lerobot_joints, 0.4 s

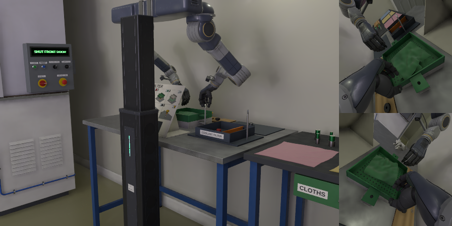R joints 10 49 -70 66 72 -61 -49, 468 86 985, -1 0 -100, 0 100 0, 29, tips 15 25 124, 21 69 125, 4 69 126, -12 70 121, -28 72 109. L joints 54 83 -128 62 -32 57 70, 466 303 976, 0 0 -100, -1 100 0, 29, tips 15 -25 124, 21 -69 125, 4 -69 125, -13 -70 122, -27 -71 109. Torso joints 772. Base. Camera -994 -1153 1270, 67 72 -17, 73 -68 -1
{"right_j1.pos": 9.6, "right_j2.pos": 48.9, "right_j3.pos": -69.9, "right_j4.pos": 65.5, "right_j5.pos": 72.0, "right_j6.pos": -61.1, "right_j7.pos": -48.5, "right_grip.pos": 30, "right_thumb_x.pos": 15.2, "right_thumb_y.pos": 24.9, "right_thumb_z.pos": 124.5, "right_index_x.pos": 20.8, "right_index_y.pos": 68.8, "right_index_z.pos": 125.0, "right_middle_x.pos": 4.4, "right_middle_y.pos": 69.1, "right_middle_z.pos": 125.5, "right_ring_x.pos": -12.0, "right_ring_y.pos": 69.6, "right_ring_z.pos": 121.4, "right_little_x.pos": -28.0, "right_little_y.pos": 72.1, "right_little_z.pos": 109.4, "left_j1.pos": 54.0, "left_j2.pos": 83.0, "left_j3.pos": -128.3, "left_j4.pos": 62.3, "left_j5.pos": -32.0, "left_j6.pos": 57.4, "left_j7.pos": 70.3, "left_grip.pos": 30, "left_thumb_x.pos": 14.9, "left_thumb_y.pos": -24.9, "left_thumb_z.pos": 124.3, "left_index_x.pos": 21.2, "left_index_y.pos": -68.7, "left_index_z.pos": 125.4, "left_middle_x.pos": 4.3, "left_middle_y.pos": -69.3, "left_middle_z.pos": 125.2, "left_ring_x.pos": -12.7, "left_ring_y.pos": -69.6, "left_ring_z.pos": 121.9, "left_little_x.pos": -27.5, "left_little_y.pos": -71.3, "left_little_z.pos": 109.4, "t1.pos": 772.3, "forward.pos": 0.0, "left.pos": 0.0, "turn_left.pos": 0.0}

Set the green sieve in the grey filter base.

{"right_j1.pos": 8.6, "right_j2.pos": 47.9, "right_j3.pos": -69.6, "right_j4.pos": 62.8, "right_j5.pos": 72.5, "right_j6.pos": -59.9, "right_j7.pos": -51.3, "right_grip.pos": 30, "right_thumb_x.pos": 15.1, "right_thumb_y.pos": 24.2, "right_thumb_z.pos": 124.5, "right_index_x.pos": 20.8, "right_index_y.pos": 68.9, "right_index_z.pos": 125.0, "right_middle_x.pos": 4.4, "right_middle_y.pos": 69.3, "right_middle_z.pos": 125.6, "right_ring_x.pos": -12.1, "right_ring_y.pos": 69.6, "right_ring_z.pos": 121.5, "right_little_x.pos": -27.9, "right_little_y.pos": 72.0, "right_little_z.pos": 109.4, "left_j1.pos": 53.4, "left_j2.pos": 81.4, "left_j3.pos": -128.5, "left_j4.pos": 60.6, "left_j5.pos": -32.2, "left_j6.pos": 57.3, "left_j7.pos": 69.5, "left_grip.pos": 30, "left_thumb_x.pos": 15.0, "left_thumb_y.pos": -24.3, "left_thumb_z.pos": 124.4, "left_index_x.pos": 21.2, "left_index_y.pos": -68.4, "left_index_z.pos": 125.6, "left_middle_x.pos": 4.3, "left_middle_y.pos": -69.3, "left_middle_z.pos": 125.2, "left_ring_x.pos": -12.7, "left_ring_y.pos": -69.6, "left_ring_z.pos": 121.9, "left_little_x.pos": -27.4, "left_little_y.pos": -71.1, "left_little_z.pos": 109.4, "t1.pos": 772.2, "forward.pos": 0.0, "left.pos": -0.1, "turn_left.pos": 0.0}
